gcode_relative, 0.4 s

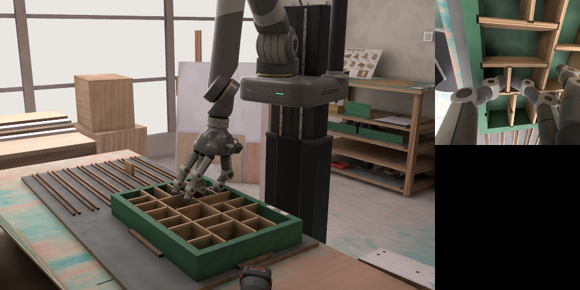R 478 87 70, 14 -2 -99, 97 -20 14, 5, tips 0 -14 175, 30 94 177, 0 14 178, -30 95 176. Base. Camera 1335 907 502, -71 -66 -25, -68 73 0

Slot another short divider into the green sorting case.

G91 G1 X0.1 Y0.1 Z2.4 A0.0 B0.0 C0.0 S8.9
M100 (thumb) 0.0 -3.3 0.1
M100 (middle) 0.0 1.8 0.2
